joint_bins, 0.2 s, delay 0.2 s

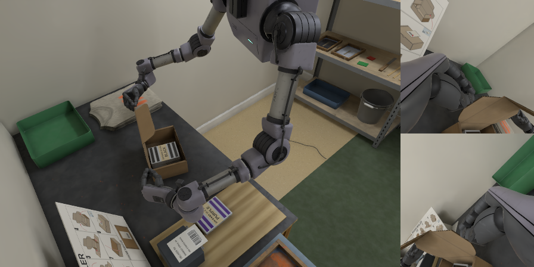R joints 9 27 67 119 -62 -12, 507 -252 186, 3 100 -7, 100 -3 -3, 0, tips 13 39 124, 20 47 124, 5 50 125, -11 50 122, -29 52 110. L joints 10 17 71 107 -60 -8, 519 165 185, -4 -100 -7, -100 3 2, 0, tips 14 -41 124, 21 -51 125, 5 -50 125, -11 -51 122, -36 -86 110. Torso joints 612. Base. Camera 503 819 978, -20 -68 -70, -94 33 -6

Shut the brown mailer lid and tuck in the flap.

116 127 136 144 134 103 0 128 127 127 128 128 127 128 128 128 128 128 128 128 128 128 116 128 135 147 135 101 1 128 128 128 128 128 128 128 128 128 128 128 128 128 128 128 128 128 128 128
